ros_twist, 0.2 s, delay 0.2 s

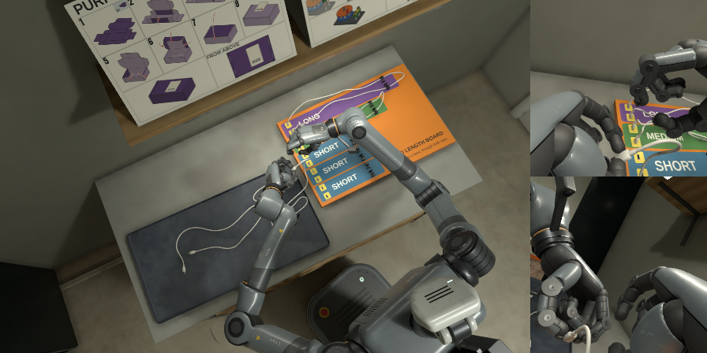R 638 -105 189, 14 62 -78, 48 64 60, 13, tips 17 26 107, 26 67 109, 6 43 75, -13 40 67. L 605 -71 152, -17 -73 -66, -98 7 17, 0, tips 17 -34 107, 25 -55 109, 6 -45 63, -14 -42 56. Base. Camera 286 218 1508, 25 -14 -96, -63 -77 -5

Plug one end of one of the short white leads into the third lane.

right_twist: {linear: {x: -0.013, y: 0.014, z: -0.012}, angular: {x: 0.02, y: 0.04, z: -0.04}}
right_gripper: {position: 0.013}
right_thumb: {thumb_x: 0.000, thumb_y: 0.000, thumb_z: 0.000}
right_index: {index_x: 0.000, index_y: 0.000, index_z: 0.000}
right_middle: {middle_x: 0.000, middle_y: 0.000, middle_z: 0.000}
right_ring: {ring_x: 0.000, ring_y: 0.000, ring_z: 0.000}
left_twist: {linear: {x: 0.000, y: 0.000, z: 0.000}, angular: {x: 0.00, y: 0.00, z: 0.00}}
left_gripper: {position: 0.001}
left_thumb: {thumb_x: 0.000, thumb_y: 0.000, thumb_z: 0.000}
left_index: {index_x: 0.000, index_y: 0.000, index_z: 0.000}
left_middle: {middle_x: 0.000, middle_y: 0.000, middle_z: 0.000}
left_ring: {ring_x: 0.000, ring_y: 0.000, ring_z: 0.000}
cmd_vel: {linear: {x: 0.000, y: 0.000}, angular: {z: 0.00}}
